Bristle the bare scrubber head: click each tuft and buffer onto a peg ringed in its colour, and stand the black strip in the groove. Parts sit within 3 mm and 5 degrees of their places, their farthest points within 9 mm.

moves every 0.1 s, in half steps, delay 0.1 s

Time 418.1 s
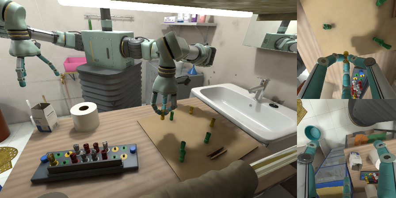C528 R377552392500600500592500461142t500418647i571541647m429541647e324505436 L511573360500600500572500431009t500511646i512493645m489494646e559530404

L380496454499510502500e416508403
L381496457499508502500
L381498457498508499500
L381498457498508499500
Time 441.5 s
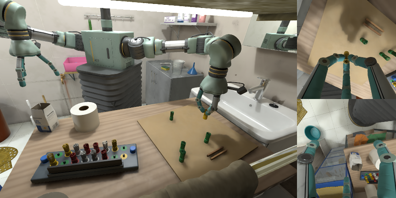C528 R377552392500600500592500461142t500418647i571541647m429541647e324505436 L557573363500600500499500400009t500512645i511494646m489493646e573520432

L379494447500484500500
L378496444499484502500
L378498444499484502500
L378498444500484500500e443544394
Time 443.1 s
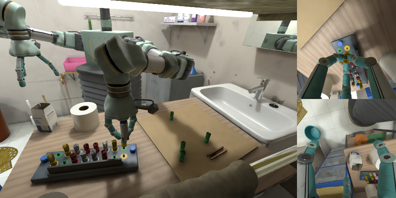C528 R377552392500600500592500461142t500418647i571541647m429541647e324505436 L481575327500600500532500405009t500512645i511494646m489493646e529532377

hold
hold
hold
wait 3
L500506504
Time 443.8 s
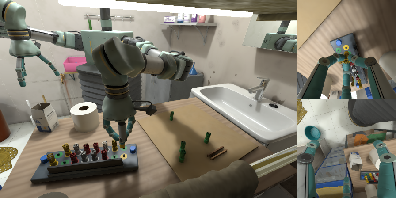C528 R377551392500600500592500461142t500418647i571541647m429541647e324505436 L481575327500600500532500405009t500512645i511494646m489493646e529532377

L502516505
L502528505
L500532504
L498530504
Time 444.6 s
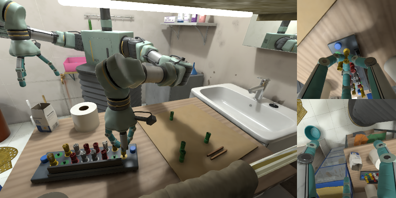C528 R377552392500600500592500461142t500418647i571541647m429541647e324505436 L482584328500600500532500405009t500512645i511494646m489493646e530537378

L499516502
L498518504
L498516504
L498512504
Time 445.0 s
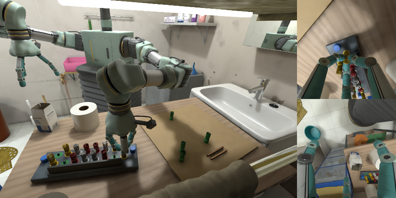C528 R377551392500600500592500461142t500418647i571541647m429541647e324505436 L481587327500600500532500405009t500512645i511494646m489494646e530539378

hold
hold
L501510503
Lt500478487i472516478m529517476
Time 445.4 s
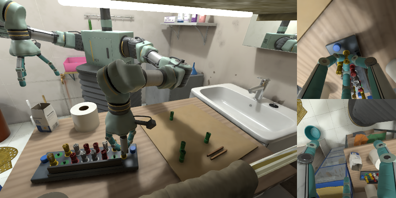C528 R377551392500600500592500461142t500418647i571541647m429541647e324505436 L481587327499600499532500405009t500513645i511494645m489494646e530539378

hold
L501514503501498498500
L501520503
L500524504
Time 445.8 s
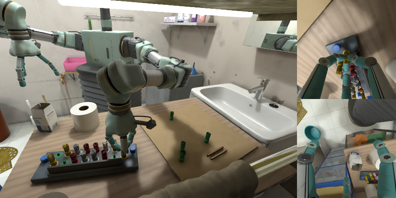C528 R377551392500600500592500461142t500418647i571541647m429541647e324505436 L481587327500600499533499405009t500513645i511494645m489494646e530539378

L500528504
hold
hold
hold
L501520503
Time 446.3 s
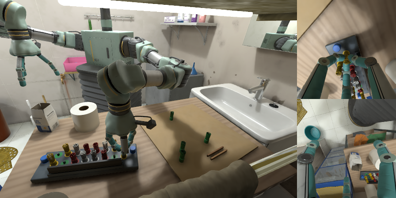C528 R377551393500600500592500461142t500418647i571541647m429541647e324505436 L481588327500600499533499406009t500512645i511494645m490494645e530540378

L501508503
L501498503
L500494504
L500492504
hold
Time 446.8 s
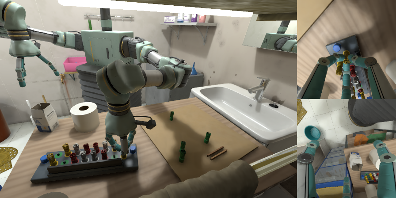C528 R377552392500600500592500461142t500418647i571541647m429541647e324505436 L482587327500600500533500405009t500513645i511494646m489494646e530539378

hold
Lt500483490i477513484m523513484
L499496502t500494497i492505496m508505496
L499498502t500501500i501500500m499500500
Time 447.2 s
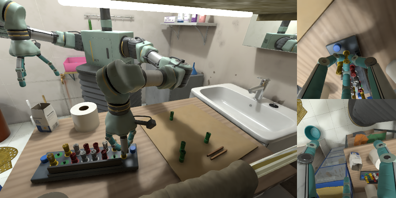C528 R377551392500600500592500461142t500418647i571541647m429541647e324505436 L482587328500600500533500405010t500513646i511494646m489493646e530539378

Lt500502500i502499500m499499500
L499496502t500503500i502499500m498499500
L499488502i502499499m498499499
L499476502500502500500
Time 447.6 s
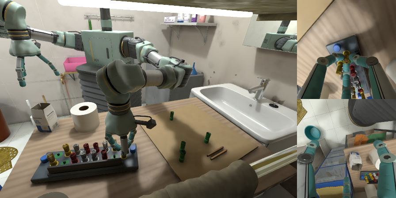C528 R377551392500600500592500461142t500418647i571541647m429541647e324505436 L482587327500600500533500405016t500516646i514492646m486492646e530539378

L503458504500504500500
L513446504500508500500
L546454502500512500500t500501500i501499500m499499500
L578472500500516500500t500503501i503498501m497498501
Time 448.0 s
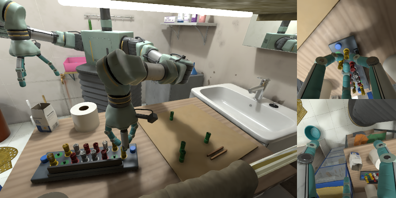C528 R377551392500600500592500461142t500418647i571541647m429541647e324505436 L484579327500600500528500404018t500517646i515492645m485491646e531534379

L605488500500518500500t500504501m497498501
L614494500500520500500
L616496499500520500500m498499500
L614498498500520500500
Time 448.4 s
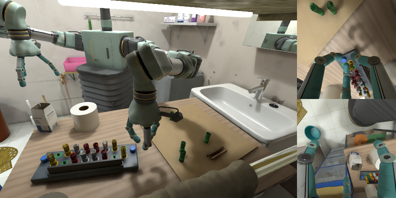C528 R377551392500600500592500461142t500418647i571541647m429541647e324505436 L504578327500600500517500401025t500521647i517490646m482490646e542531385

L614500500500520500500
L612500499498520499500
L600506500498516499500
L580512501498512499500
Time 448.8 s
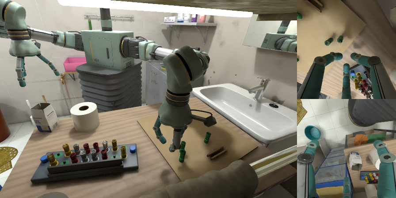C528 R377551392500600500592500461142t500418647i571541647m429541647e324505436 L524579326500600500505500400025t500521647i517490646m482489646e549530392

L550516502500508500500
L528514503
L511508501
hold
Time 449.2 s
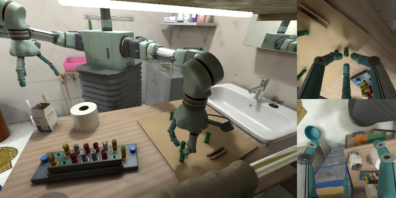C528 R377552392500600500592500461142t500418647i571541647m429541647e324505436 L531582326499600500501500400026t500521647i517490646m482489646e551530394

hold
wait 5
L498500504
L497508505
L497518505
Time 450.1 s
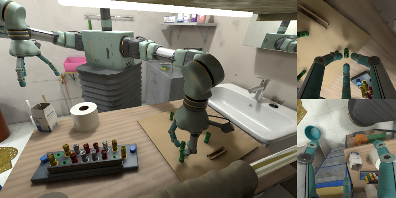C528 R377551392500600500592500461142t500418647i571541647m429541647e324505436 L531582326500600500501500400026t500521647i517490646m482489646e551531394

L498524504
L498526504t500494499i496502500m504502500
L498520504t500494499
L498512504t500495500i496502500m504502500
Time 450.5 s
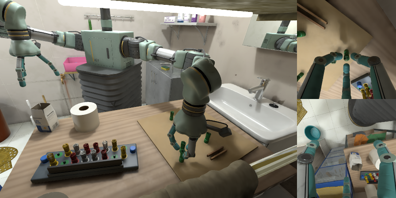C528 R377551392500600500592500461142t500418647i571541647m429541647e324505436 L531587326500600500501500400021t500518646i516491646m483490646e551533394

Lt500496500i496502500m504502500
Lt500496500i496502500m504502500
Lt500496500i496502500m504503500
Lt500496498i494504497m506504497
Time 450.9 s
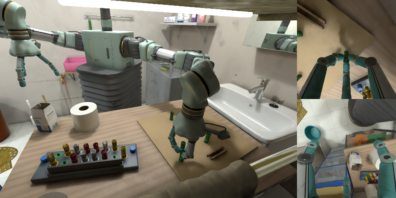C528 R377551392500600500592500461142t500418647i571541647m429541647e324505436 L531588326500600500501500400013t500514647i513492647m487492647e551533394

Lt500487492i482511488m518511488
L499494502t500478486i473516478m527516478
L498484504t500477485i471516476m528517477
L494464504498496499500i472516478
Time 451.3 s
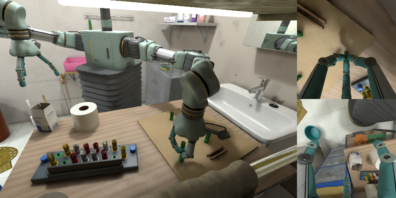C528 R377552392500600500592500461142t500418647i571541647m429541647e324505436 L531588326500600500501500400010t500512646i511494646m489493645e551533394

L485444504500492500500i472515478m527516479
L463430502500486500500
L434428503501478498500
L404438504501472498500
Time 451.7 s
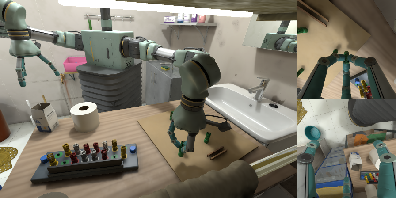C528 R377551392500600500592500461142t500418647i571541647m429541647e324505436 L527579326500600500507500400009t500512645i511494646m489493645e550529392

L382458504500470500500
L371476504500470500500
L367490504500470500500
L366494505500470500500
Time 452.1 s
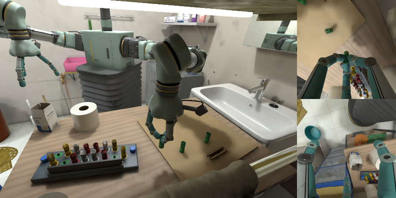C528 R377552392500600500592500461142t500418647i571541647m429541647e324505436 L507572327500600500526500403009t500512645i511494646m489493645e541528385

L366496505500472500500
L366496505500472500500
L366498505500470500500e414504453
L366498505499470502500e412496457
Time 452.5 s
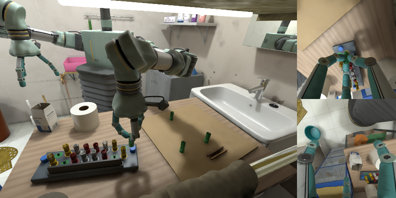C528 R377552392500600500592500461142t500418647i571541647m429541647e324505436 L483572327501600500542500409009t500512645i511494646m489493645e527530376

L368496506499470502500e407490459
L369496504499470502500e399494461
L369496504500470500500e390498466
L367498504500470500500e384496469
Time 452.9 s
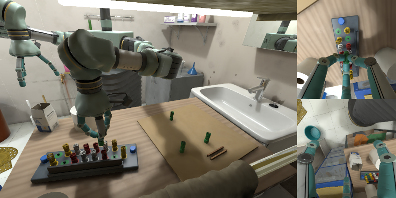C528 R377551392500600500592500461142t500418647i571541647m429541647e324505436 L459572327500600500559500419009t500512645i511494646m489493645e510528370

L366498505500470500500
L375498505499474502500
Re500504500 L393502505499478502500e398496490
L420504505499486502500e422496495
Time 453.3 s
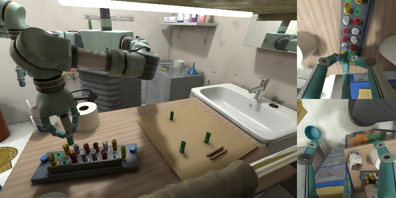C528 R377552392500600500592500461142t500418647i571541647m429541647e324505436 L435572328500600500572500431009t500512645i511494646m489493645e491528366

Re503500499 L449508504e447496499
L474506503e470504498
L492504503
Lm526517479
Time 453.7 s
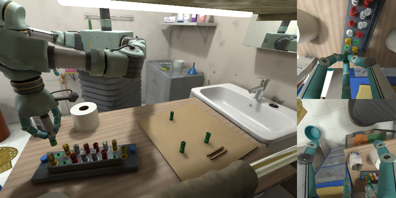C528 R377552392500600500592500461142t500418647i571541647m429541647e324504436 L426574328500600500575500434009t500512645i511494646m489493645e485527366

hold
L501498503
hold
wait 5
L504506502
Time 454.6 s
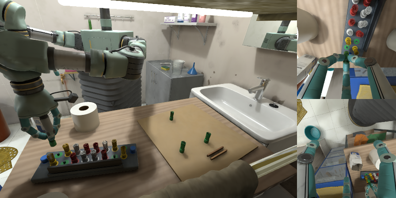C528 R377552392500600500592500461142t500418647i571541647m429541647e324505436 L426574328500600500575500434009t500512645i511494646m489493645e485527366

L505516503
L505528503
L503532504
L501532503
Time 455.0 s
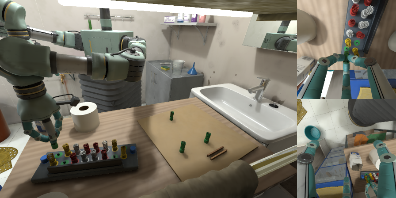C528 R377552392500600500592500461142t500418647i571541647m429541647e324505436 L427579328500600500575500434009t500512645i511494646m489493645e486530366

L501528503
L501520503
L501516503498498499500
L501516503
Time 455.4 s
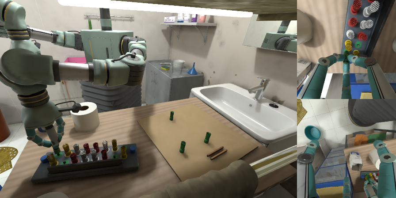C528 R377552392500600500592500461142t500418647i571541647m429541647e324505436 L427583328500600500575500434009t500512645i511494646m489493645e486533366

L501518503
L499518502
L499516502
L501512503
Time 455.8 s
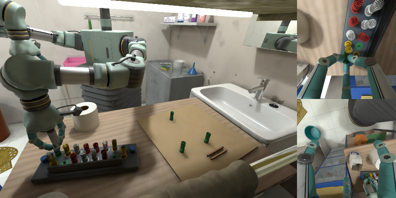C528 R377551392500600500592500461142t500418647i571541647m429541647e324504436 L427586328500600499576500435009t500512645i511494645m489493645e486535366

hold
hold
L501516503
L501520503
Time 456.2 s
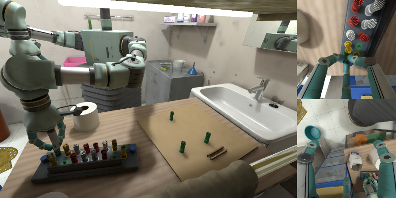C528 R377551392500600500592500461142t500418647i571541647m429541647e324505436 L427586328500600499576500435009t500512645i511494645m489493645e486535366

L501526503
L501530503i472516478m527516478
hold
hold
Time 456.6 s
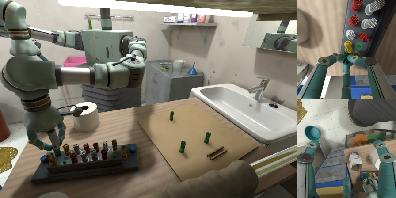C528 R377551393500600500592500461142t500418647i571541647m429541647e324505436 L427586328499600499576500435009t500512645i511494645m489493645e485536366

hold
L503532504
L503534504
hold
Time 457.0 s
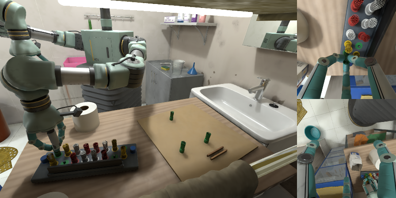C528 R377551393500600500592500461142t500418647i571541647m429541647e324505436 L427587328499600499576500435009t500512644i511494645m489493644e485536366

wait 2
L503530504
L503516504
L503502504
L503496504
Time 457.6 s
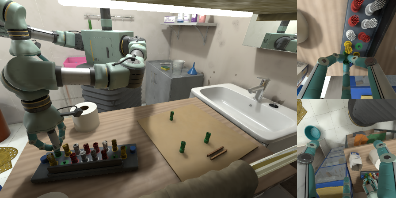C528 R377551393500600500592500461142t500418647i571541647m429541647e324505436 L427587328500600499576500435009t500512644i511494645m489493644e485536366

L500492504
hold
hold
hold
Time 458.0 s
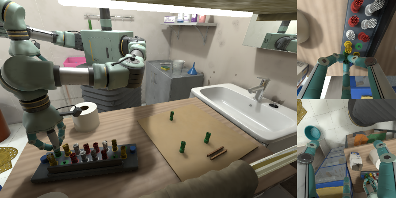C528 R377552392500600500592500461142t500418647i571541647m429541647e324505436 L427586328500600500576500435009t500512645i511494645m489493645e486535366

L501494503
hold
Lt500483491i478512485m521513486
L501496503t500494497i492505496m508505496
L501498503t500501500i501500500m499500500
Lt500502500i502499500m499499500
L501496503m499499499
L501486503t500501499
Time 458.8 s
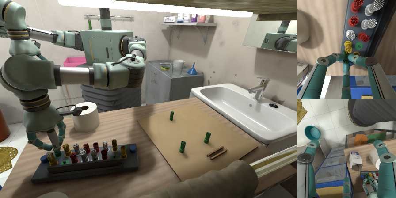C528 R377551392500600500592500461142t500418647i571541647m429541647e324504436 L427586328500600500576500434014t500514645i513493646m486492646e486535366

L503474504
L512454504
L529444505
L564452507t500502501i501499500m500500501
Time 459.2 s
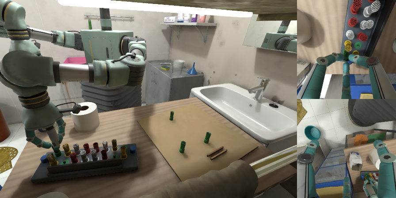C528 R377552392500600500592500461142t500418647i571541647m429541647e324504436 L428581328500600500576500435015t500515645i514493646m486491645e488531366

L598468510t500505501i504498500m497499501
L624486510t500505502i504497501
L633492510m497499501
L635496511t500502501m498499501
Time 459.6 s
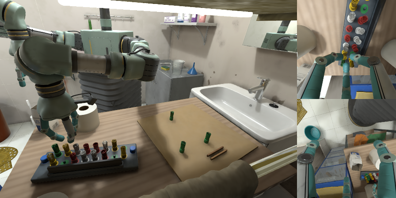C528 R377551392500600500592500461142t500418647i571541647m429541647e324505436 L445576329500600499576499435022t500520646i517491646m484490646e506529368

L634498513m498499501
L634498513
L634498513i501500500
L634498513
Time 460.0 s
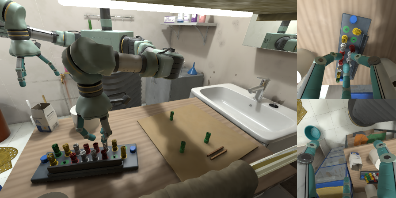C528 R377551392500600500592500461142t500418647i571541647m429541647e324505436 L469576331500600499576500434025t500521647i517490646m482489647e526529376

L634498513
L634496513
L633496514
L634496513
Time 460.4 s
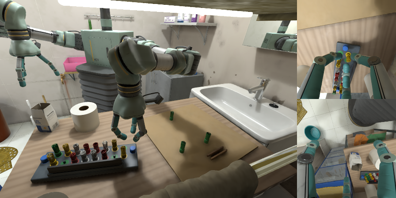C528 R377551392500600500592500461142t500418647i571541647m429541647e324505436 L494576332500600500576500434026t500521647i518490646m482489647e542528386

L634498513
L632498512501500498500
L630502513
L613512511
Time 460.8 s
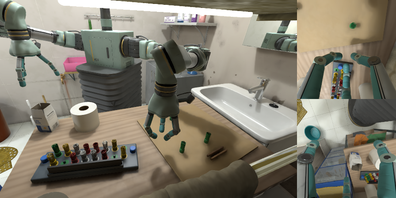C528 R377551392500600500592500461142t500418647i571541647m429541647e323505436 L518576334500600500575500434026t500521647i518490646m482489647e554527397

L591522509
L555526507
L529524505
hold
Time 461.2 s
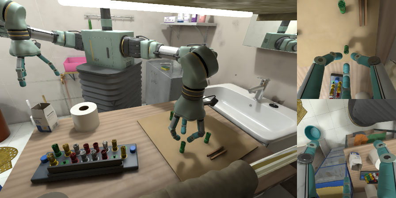C528 R377551392500600500592500461142t500418647i571541647m429541647e323505436 L534581335500600500575500434026t500521647i518490646m482489647e558528402

L501504503
hold
hold
hold
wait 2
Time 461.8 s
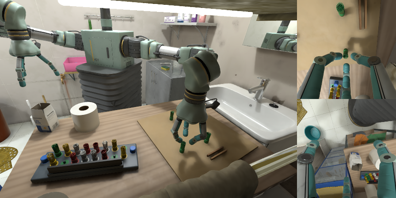C528 R377551392500600500592500461142t500418647i571541647m429541647e323505436 L534582335500600500576500434026t500521647i518490646m482489647e558528402

hold
L496498503
L496504505
L493510505
L493516505
L496520503
L498520504
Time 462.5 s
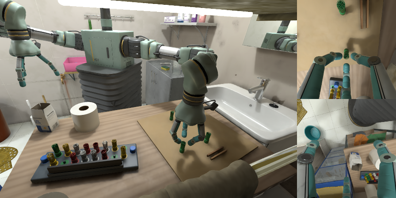C528 R377551392500600500592500461142t500418647i571541647m429541647e323505436 L533585336500600500576500434026t500521647i518490646m482489647e558529402

L499518502t500495500i496502500m504503500
L498512504
L499506502t500495500i496502500m505503500
Lt500495500i496502500m505503500
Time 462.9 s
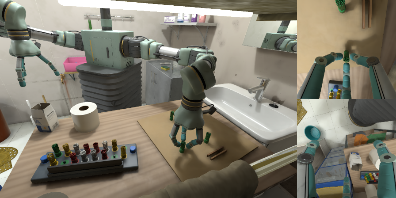C528 R377551392500600500592500461142t500418647i571541647m429541647e323505436 L533588336500600500576500434018t500517647i515491647m485491647e558530402

Lt500495500i496502500m505503500
Lt500497500i496502500m505503500
Lt500491495i489506494m512507493
Lt500482489i478513484m523513483
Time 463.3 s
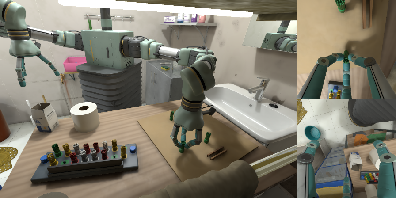C528 R377551392500600500592500461142t500418647i571541647m429541647e323505436 L533588336500600500576500434013t500514648i513492647m488493648e558530402

L498494504t500475484i470517476m530517474
L498484504t500476485i471517477
L495466502500504500500t500477485m529516476
L490446502500508500500
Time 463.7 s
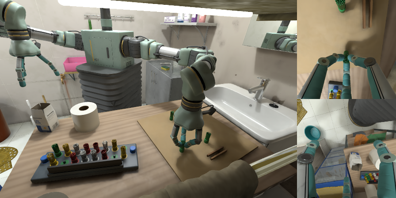C528 R377552392500600500592500461142t500418647i571541647m429541647e323505436 L533587336500600500575500434009t500512646i512493646m489494646e558530402

L470432498500514500500
L443424494500518500500
L412432488500524500500
L392450485500526500500
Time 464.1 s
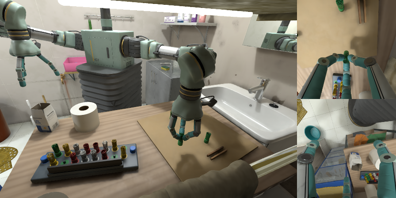C528 R377551392500600500592500461142t500418647i571541647m429541647e323505436 L527576335500600500569500428009t500512646i512493646m489494646e554527397

L381472484500526500500
L376486484500526500500
L375494483500526500500
L372496484500526500500
